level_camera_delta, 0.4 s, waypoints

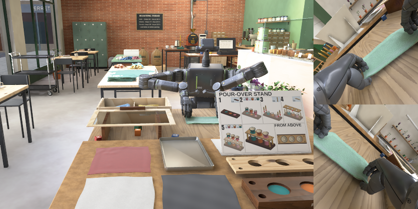R 221 565 1803, 0 97 -24, 11 -24 -96, 27, tips 15 26 124, 21 68 125, 4 68 125, -13 68 122, -27 70 109. L 425 565 1804, -1 97 -24, 10 24 97, 26, tips 15 -26 124, 21 -68 125, 4 -67 125, -12 -68 122, -28 -69 109. Base. Camera 1391, 0 26 97, 100 0 0

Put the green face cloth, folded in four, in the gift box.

R501484501503501500510t500495500i500505500m500505500r500505500l500505500 L499484501503502499513t500507500i500493500m500493500r500493500l501493500 B500500500
